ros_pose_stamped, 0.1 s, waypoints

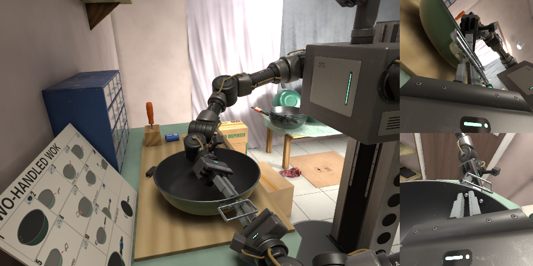R 541 210 86, -29 91 -28, 76 40 51, 13. L 528 244 73, 11 -99 8, -72 -2 69, 7. Base. Camera 699 729 475, -15 -92 -36, -98 18 -5
right_pose: {position: {x: 0.5413, y: 0.2102, z: 0.0862}, orientation: {x: -0.273, y: -0.753, z: -0.473, w: 0.366}}
right_gripper: {position: 0.0127}
left_pose: {position: {x: 0.5277, y: 0.2436, z: 0.0729}, orientation: {x: 0.636, y: -0.232, z: 0.326, w: 0.660}}
left_gripper: {position: 0.0069}
base: {forward: 0.0000, left: 0.0000, turn_left: 0.000}

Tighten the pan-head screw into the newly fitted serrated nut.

right_pose: {position: {x: 0.5410, y: 0.2104, z: 0.0867}, orientation: {x: 0.066, y: -0.797, z: -0.584, w: 0.137}}
left_pose: {position: {x: 0.5279, y: 0.2433, z: 0.0723}, orientation: {x: 0.634, y: -0.235, z: 0.327, w: 0.660}}
left_gripper: {position: 0.0004}
